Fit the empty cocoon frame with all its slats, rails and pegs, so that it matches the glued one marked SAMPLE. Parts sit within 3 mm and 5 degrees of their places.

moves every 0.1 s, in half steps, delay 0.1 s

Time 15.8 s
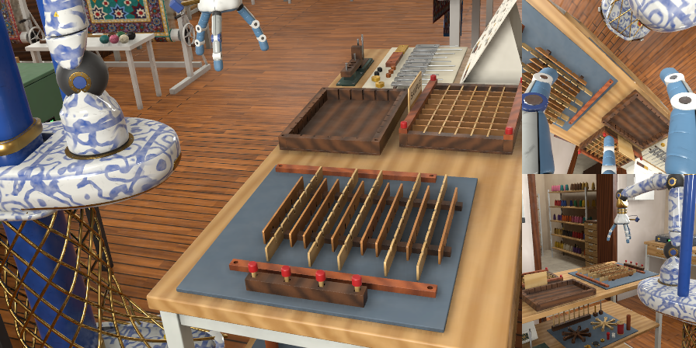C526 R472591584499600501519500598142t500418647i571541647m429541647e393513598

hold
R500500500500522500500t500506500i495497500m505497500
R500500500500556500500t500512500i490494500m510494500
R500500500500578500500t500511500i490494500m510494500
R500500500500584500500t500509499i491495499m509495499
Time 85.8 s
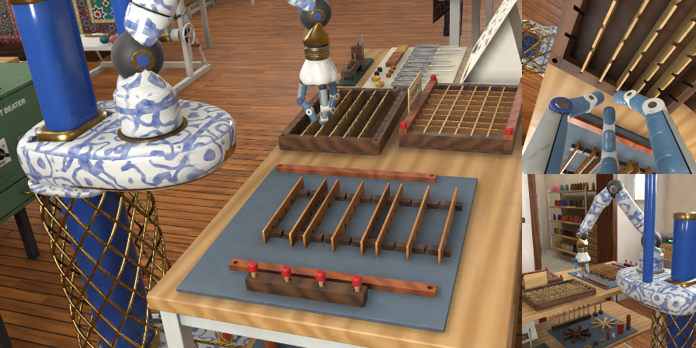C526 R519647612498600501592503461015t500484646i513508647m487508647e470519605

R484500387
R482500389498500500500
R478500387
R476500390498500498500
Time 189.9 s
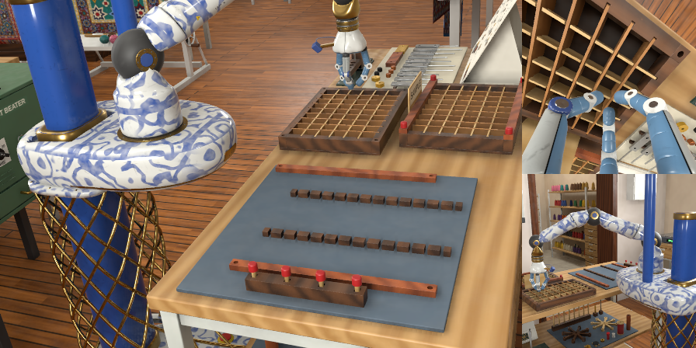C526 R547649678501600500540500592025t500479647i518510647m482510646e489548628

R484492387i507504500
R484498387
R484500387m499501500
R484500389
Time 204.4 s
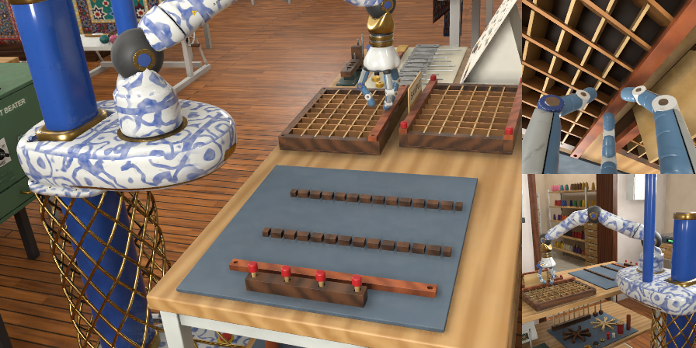C526 R560653647498600499592501462039t500472647i524513646m476514646e494553624

R484520503
R502520498
R514510495
R514502495
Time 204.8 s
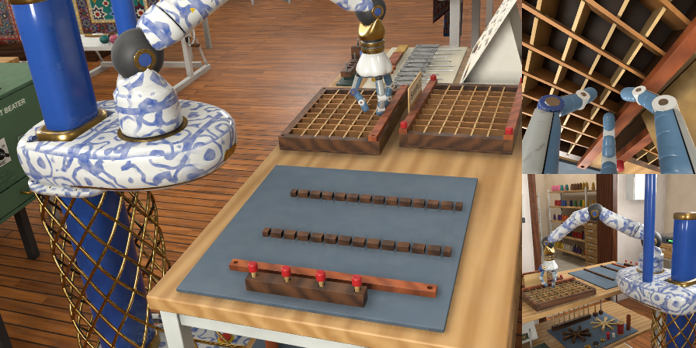C526 R558657647500600499592500460039t500472647i524513646m476513646e492551625

hold
R502500498
hold
hold
R494492503
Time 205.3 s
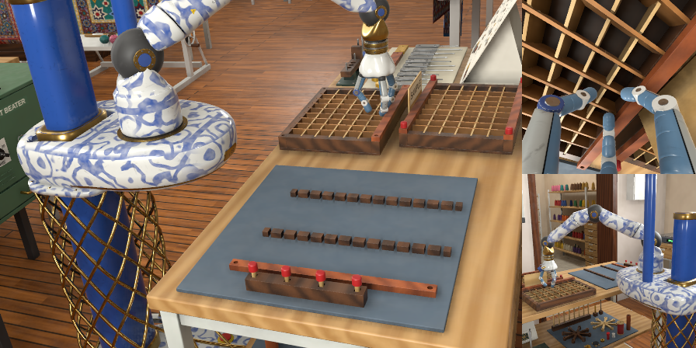C526 R559657647500600500592500460038t500472647i524513646m476513646e493551625

R488484505
R488478505
R494478503
R498486500
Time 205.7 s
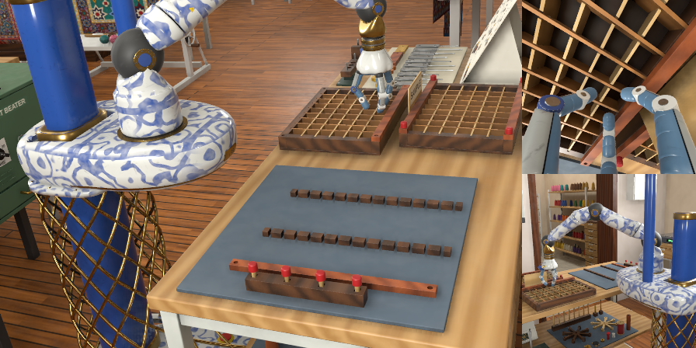C526 R558654648500600500592500460039t500472647i524513646m476514646e491549625

hold
hold
hold
R496482476500496500500t500497499i503502500m497502500
R492468451500488500500
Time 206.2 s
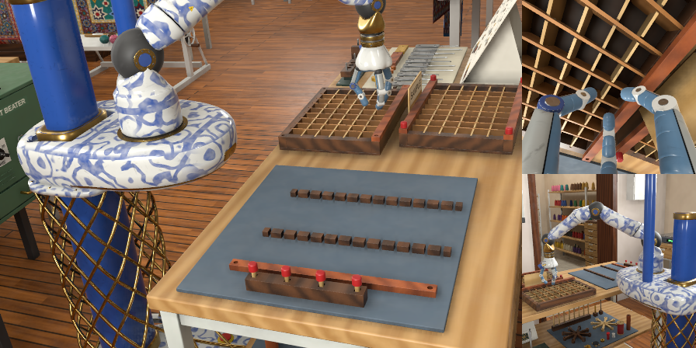C526 R557653648500600500592500460039t500472647i524513646m476514646e490548625

R485470421500480500500t500497500
R483482399500474502500
R480492387500470502500
R480498385498470502500
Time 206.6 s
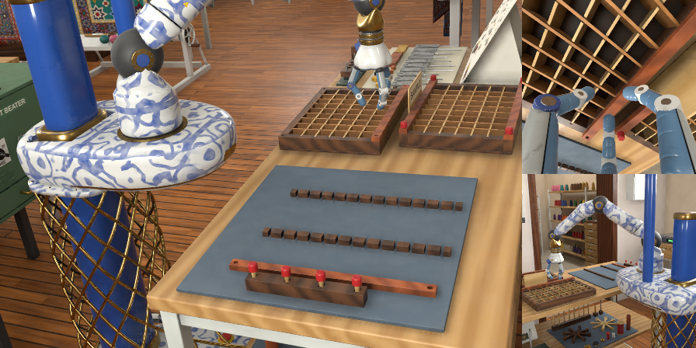C526 R555647633500600500596500472045t500469647i526515646m474515646e488539616

R480500387498470500500
R482500387498470500500
R480500385498472502500
R480498385498472502500
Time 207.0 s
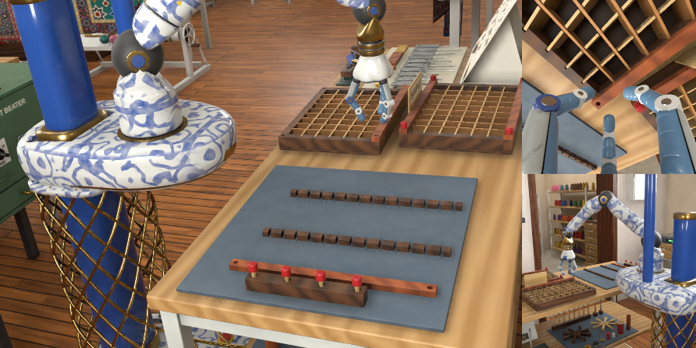C526 R551647609501600500600499494046t500469647i527515646m473515646e487533602

R480500385500470502500
R482500385500470500500
R480500385498470500500
R480498385498470502500
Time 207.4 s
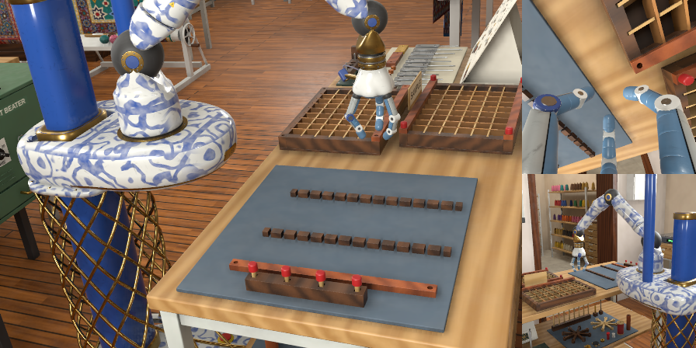C526 R546647582501600500598499518046t500469647i527515646m473515646e484530585

R480498385498470502500
R482500385500472500500
R480500387500472500500
R480500385498470500500
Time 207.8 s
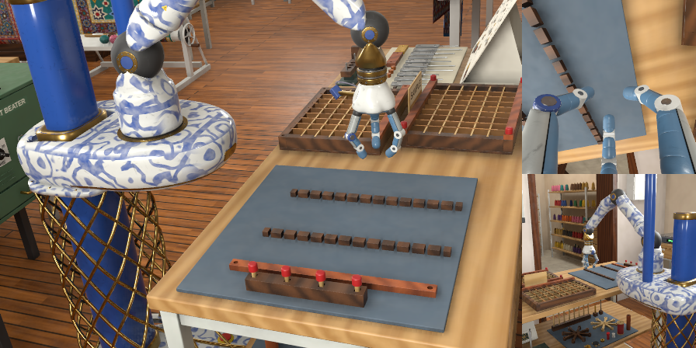C526 R543647561500600500593500537046t500469647i527515646m473515646e482530574

R480500387498470500500
R480500387498470500500
R480500387498470502500
R480500385498470502500
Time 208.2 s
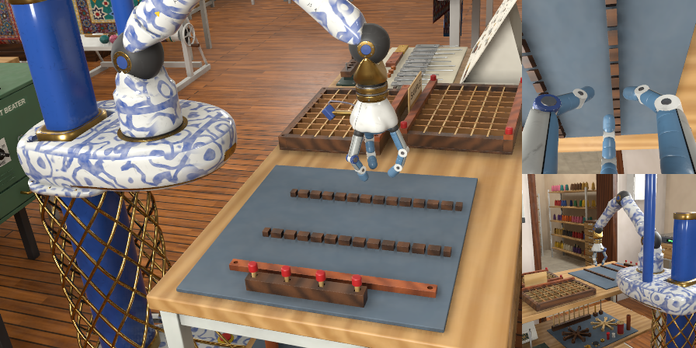C526 R539647537500600500583500556046t500469647i527515646m473515646e479533561

R480498385500472500500
R480498385500472500500
R480500385498470500500
R480500387498470500500
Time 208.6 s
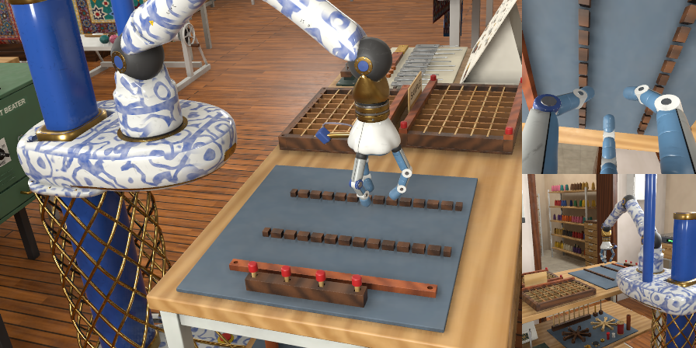C526 R534647513500600501569500573046t500469647i527515646m473515646e475539548

R480500387498472500500
R480504389498472500500
R483510397498474500500
R484516411500478498500
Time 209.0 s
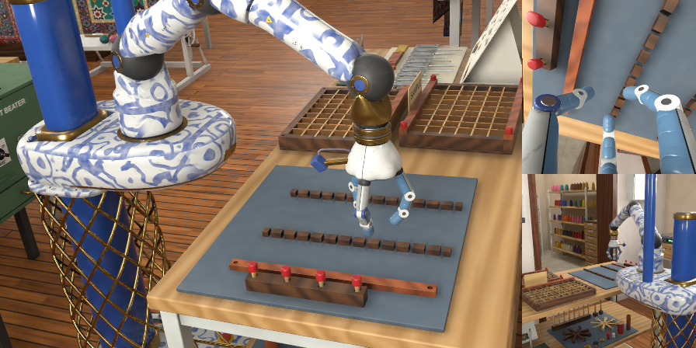C526 R530647490500600500551500586046t500469647i527515646m473515646e473550536

R488528437498484498500
R495536460498490500500
R499524484498494500500
R502510496
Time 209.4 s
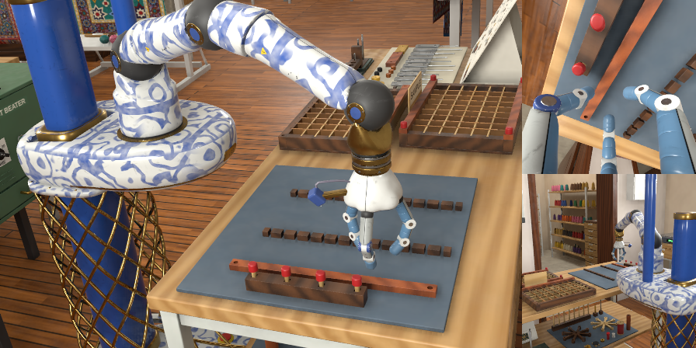C526 R528653475500600501540500592046t500469647i527515646m473515646e472563529

R500500500
hold
R502502500
R504522502
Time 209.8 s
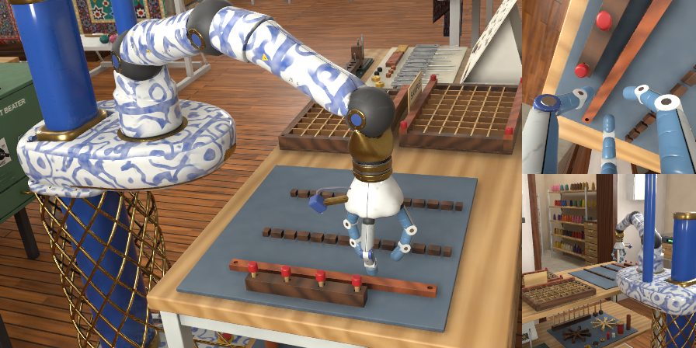C526 R528654474500600500539500592046t500469647i527515646m473515646e472564528

R506544503
R506552503
R504546504
R507528511
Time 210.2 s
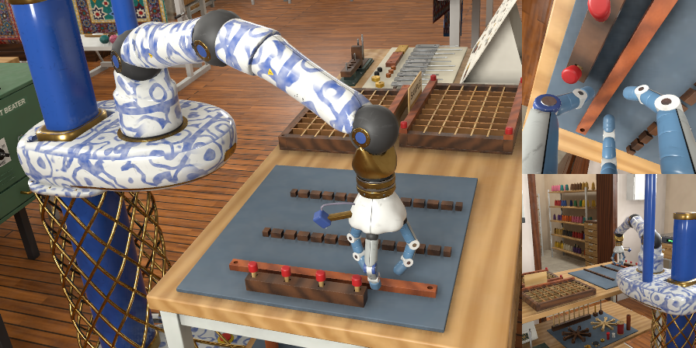C526 R529664475500600500539500592046t500469647i527515646m473515646e474570528

R510512523
R513504529
R513502531i501502501m499501501
R510490525i502503501
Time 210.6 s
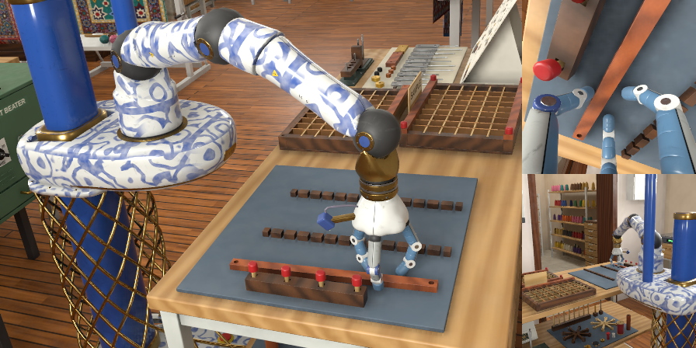C526 R531665479500600500539500592044t500469647i526513646m474515646e475568529

R506476520i502503502
R491458511500498500500i501501501
R472448506500496500500
R441460509500490500500
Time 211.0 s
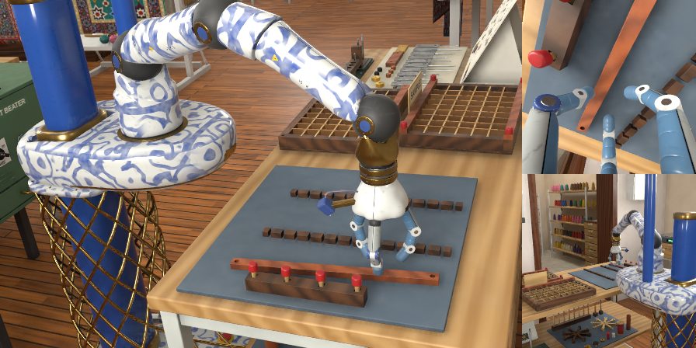C526 R531659483500600499538501592047t500469647i527516647m473516647e475562531

R413480520502484502500
R412492522502482502500
R427496518502486502500
R459498510
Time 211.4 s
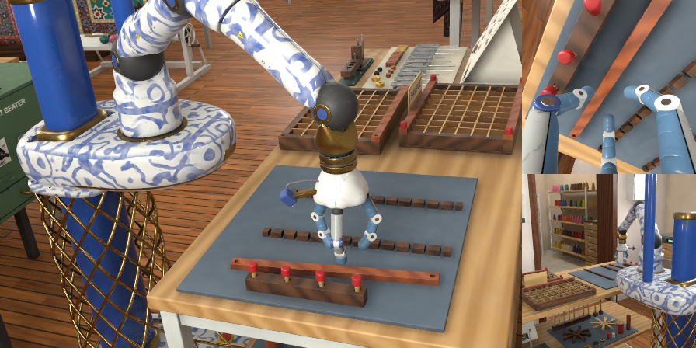C526 R513654487500600500528500596047t500469647i527516647m473516647e462545532

R484500503500498500500
hold
hold
R496514502502504502500t500501500i498499500m501499500
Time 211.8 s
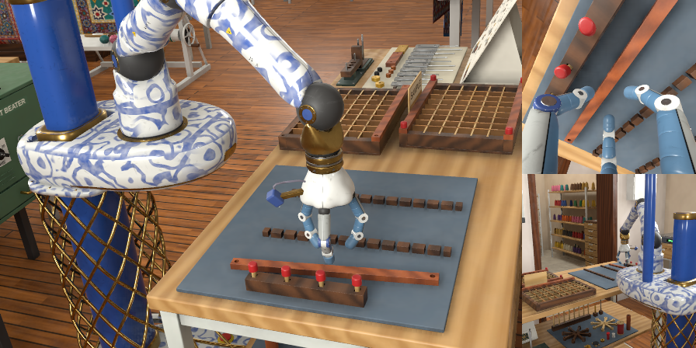C526 R511654487501600499527500596047t500469647i527516647m473516647e461543532

R494530505502508502500t500505499i494496498m506497498
R494536505500508502500t500502500i498499500m502499500
R496534502500504500500
R500532500i501501500
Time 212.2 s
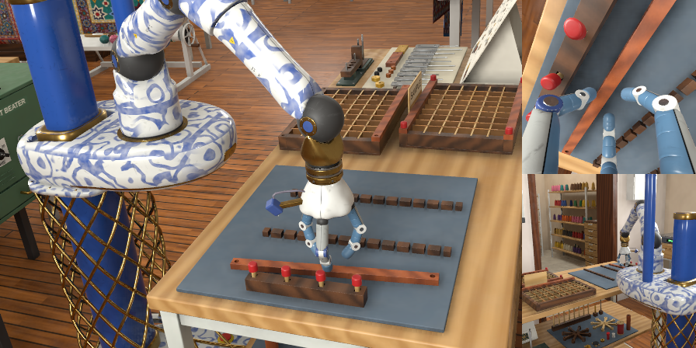C526 R510661488499600500531500595041t500471647i524514647m476514646e462547530

R500528500i501500500
R500518500
hold
Rt500505500i496498500m504498500
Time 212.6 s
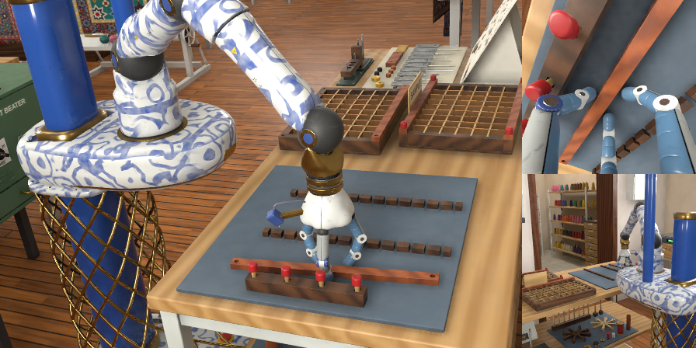C526 R510664488500600500531500595041t500471647i525514646m475514646e463549529

hold
Rt500505500
Rt500500499i496498500m504498500
Rt500499500i496498500m504498500
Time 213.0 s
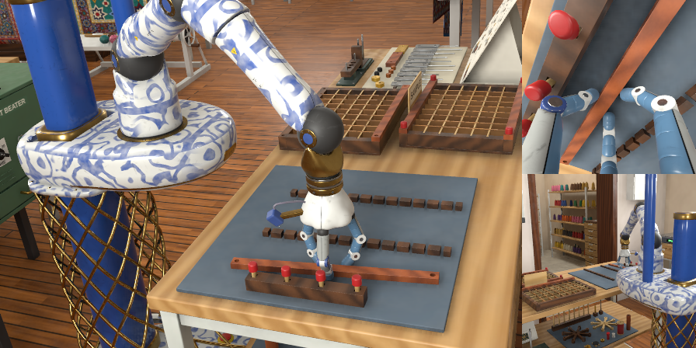C526 R510664488500600501531500595034t500476647i522513646m478513646e463549529

hold
Ri496498500m504498500
hold
Ri497498500m503498500
Ri497498500m503498500
Ri497498500m503498500
Ri497498500m503498500
Ri497498500m503498500
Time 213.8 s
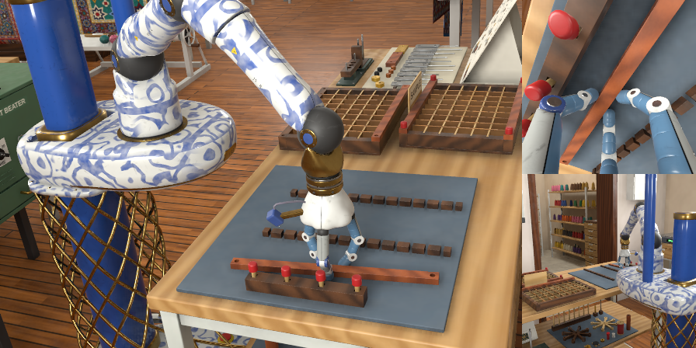C526 R510664488500600500531500595025t500475647i516509646m484510646e463549529

Ri497498500m503498500
Ri501500500m503498500
Rm504498500
Rm504498500
Rm504497500
hold
Rm504497500
Rm504497500
Rm504497500
Rm504496500
R496506500m505496500
